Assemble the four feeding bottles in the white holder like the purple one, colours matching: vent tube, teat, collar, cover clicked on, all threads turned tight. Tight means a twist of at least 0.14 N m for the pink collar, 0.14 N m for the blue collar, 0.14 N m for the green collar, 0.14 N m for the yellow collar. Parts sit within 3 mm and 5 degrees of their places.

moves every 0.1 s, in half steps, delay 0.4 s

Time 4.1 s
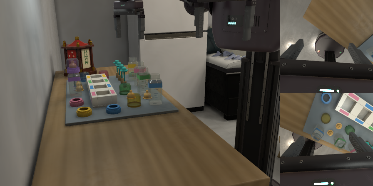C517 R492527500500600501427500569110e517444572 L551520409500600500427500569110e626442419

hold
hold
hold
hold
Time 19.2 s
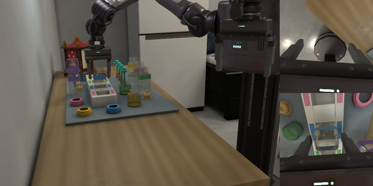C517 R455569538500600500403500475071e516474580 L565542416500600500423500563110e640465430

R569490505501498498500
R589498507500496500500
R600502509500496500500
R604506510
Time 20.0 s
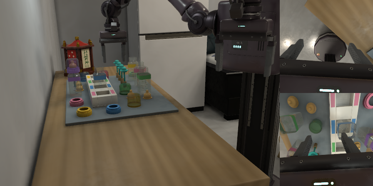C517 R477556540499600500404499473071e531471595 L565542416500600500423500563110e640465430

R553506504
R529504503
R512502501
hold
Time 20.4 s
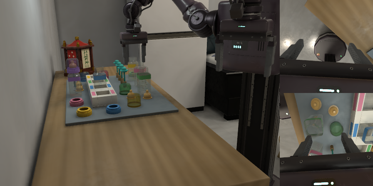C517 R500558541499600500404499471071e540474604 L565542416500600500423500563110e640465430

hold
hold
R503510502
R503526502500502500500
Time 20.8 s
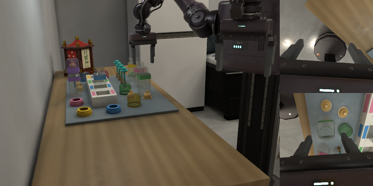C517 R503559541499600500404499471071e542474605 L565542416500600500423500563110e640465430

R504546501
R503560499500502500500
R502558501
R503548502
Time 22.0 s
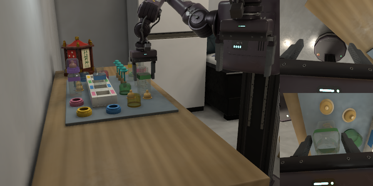C517 R504577542500600500404500472071e534480604 L565542416500600500423500563110e640465430

hold
hold
hold
R503486499
R503462499500500500494
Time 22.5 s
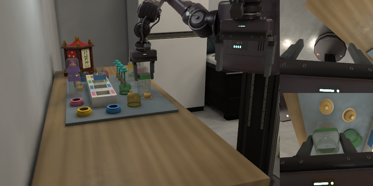C517 R504577542500600500404500472054e534480604 L565542416500600500423500563110e640465430

R496442502
R486434507
R464442514
R440460525e501478484
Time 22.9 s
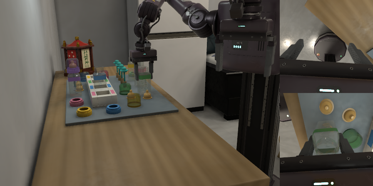C517 R504575542500600500404500472054e535479605 L565542416500600500423500563110e640465430

R421478531500502500500e488482478
R413488533e476488474
R409496535
R409500535501502503500
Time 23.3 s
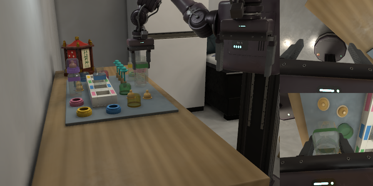C517 R498563544500600500404500472053e539475604 L565542416500600500423500563110e640465430

R411504536
R409504535500502500500
R412506535500502500500
R418508532501502503500
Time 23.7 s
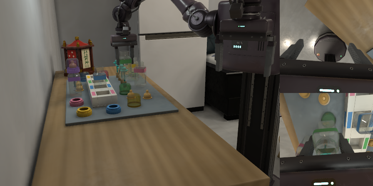C517 R478561551501600500404501473053e533473598 L565542416500600500423500563110e640465430

R434506526
R457504517
R477502509
hold
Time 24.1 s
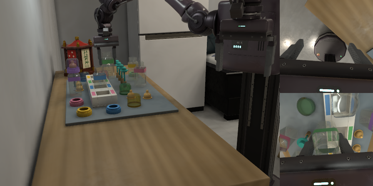C517 R455563560501600500403501475053e523475590 L565542416500600500423500563110e640465430

hold
hold
hold
hold
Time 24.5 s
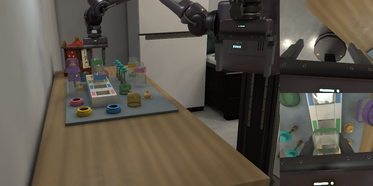C517 R448564562500600500403500475053e519476587 L565542416500600500423500563110e640465430

R504514501
R504528501500502500500
R504534501
R503532502
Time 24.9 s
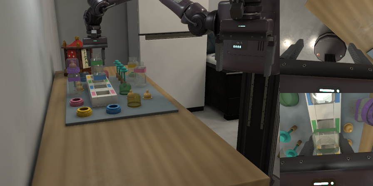C517 R449564562500600500403500475053e519476587 L565542416500600500423500563110e640465430

R504530501
R503524499
R504516501
R503508502
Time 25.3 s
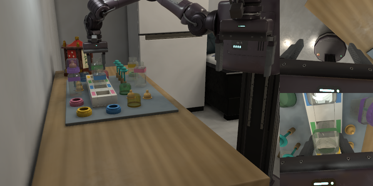C517 R449571562500600500403500476053e517480588 L565542416500600500423500563110e640465430

R502502501
hold
hold
R502500501500500500519
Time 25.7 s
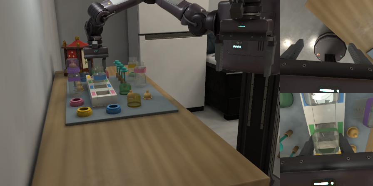C517 R449575562500600500403500476053e516482589 L565542416500600500423500563110e640465430

hold
hold
hold
hold
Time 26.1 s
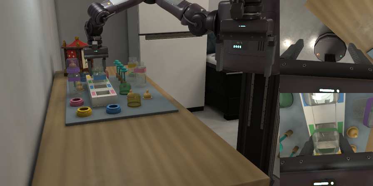C517 R449575562501600500403501476053e516482589 L565542416500600500423500563110e640465430

hold
R504492501
R504466501e507480490
R503436499
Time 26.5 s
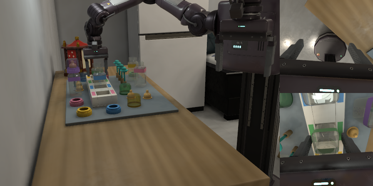C517 R449576562501600500403501476072e516482589 L565542416500600500423500563110e640465430

R503420499
R506422502500498500500
R513440509500492500500
R523462520500482500500
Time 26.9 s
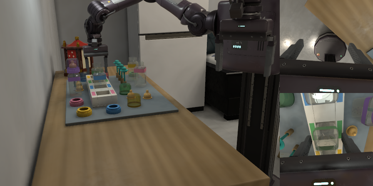C517 R449567562500600500403500476072e518478587 L565542416500600500423500563110e640465430

R540482541500466500500
R556494557500452500500
R568500567500442500500
R573502571500436500500e566490544
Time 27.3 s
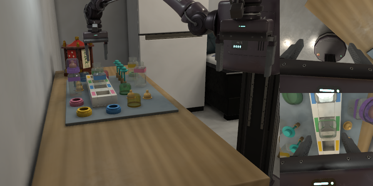C517 R452556565500600500406500466072e523472587 L565542416500600500423500563110e640465430

R573504571500436500500e566502549
R572506572500436500500e564506545
R571506574500436500500e566510542
R572506572500436500500e567506530
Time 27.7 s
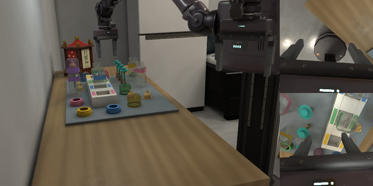C517 R466556580500600500430500428072e537468597 L565542416500600500423500563110e640465430

R568506567500438500500e563510528
R561504560502444501500e553528536
R545504544501460498500e536538536
R530504527501476498500e518534527
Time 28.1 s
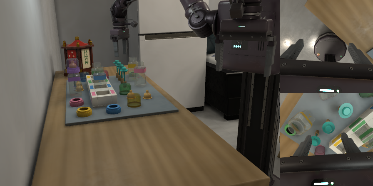C517 R480558594500600499466499406072e553470606 L565542416500600500423500563110e640465430

R514502512500488500500e506518513
Re498506503
hold
hold
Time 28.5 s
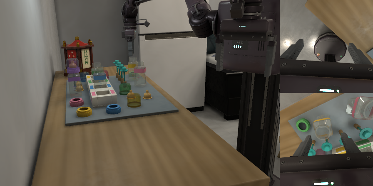C517 R490559604500600500497500400072e563477613 L565542416500600500423500563110e640465430

R502510504502494501500
R504526505502490501500
R503546502500492500500
R502560501
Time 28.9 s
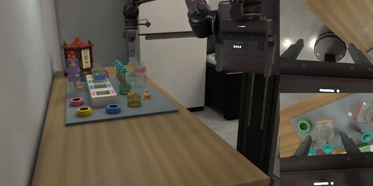C517 R490559605500600500499500400072e563477614 L565542416500600500423500563110e640465430

R502558501
R503546499
R503532499
R503520499
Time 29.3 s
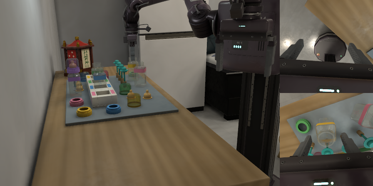C517 R490571606500600500504500400072e562480615 L565542416500600500423500563110e640465430

R503508499
hold
hold
R502498501500500500477
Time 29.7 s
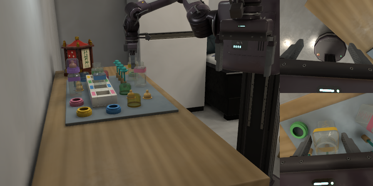C517 R490577605500600500504500400072e560483617 L565542416500600500423500563110e640465430

hold
hold
hold
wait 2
R503494499
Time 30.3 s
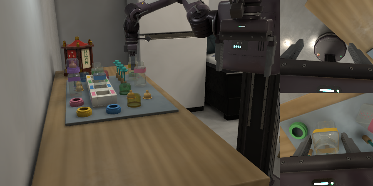C517 R490577605500600500504500400060e560483617 L565542416500600500423500563110e640465430

R503468499500500500494
R504440501
R504418501
R500408500e509476487
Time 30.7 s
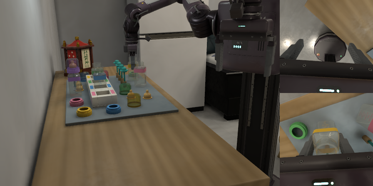C517 R490577605500600500504500400054e560483617 L565542416500600500423500563110e640465430

R491410496e496478485
R479420491500498500500e481470478
R461442483500494500500e460460463
R442464475500492500500e441454451
